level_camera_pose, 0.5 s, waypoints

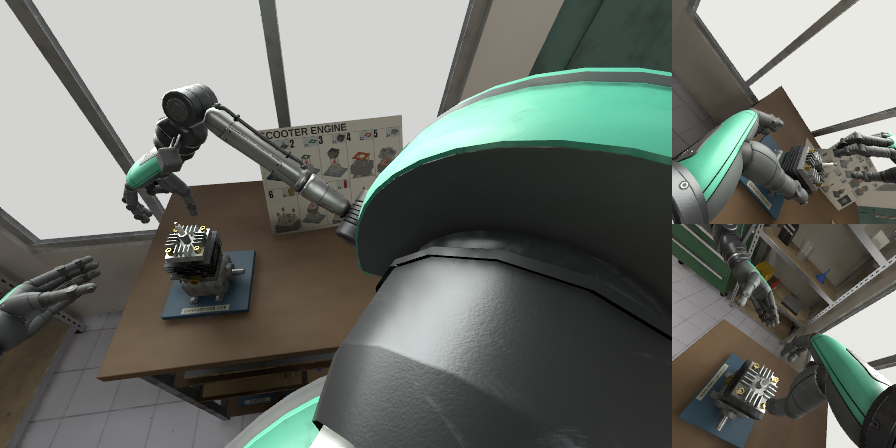R -317 377 375, -2 100 0, -99 -2 -16, 69, tips 15 6 124, 23 91 125, 6 90 126, -10 40 66, -22 39 59. L -444 428 267, 75 12 65, 64 -35 -68, 96, tips 15 12 123, 21 -106 124, 4 -106 125, -13 -107 122, -28 -104 102. Base. Head -54 48. Camera 644, 0 74 67, 100 0 0
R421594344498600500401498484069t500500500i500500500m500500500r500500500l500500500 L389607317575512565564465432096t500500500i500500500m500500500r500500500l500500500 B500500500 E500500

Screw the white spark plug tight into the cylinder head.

R421599344498600500401498484032t500514500i500477500m500478500l501500500
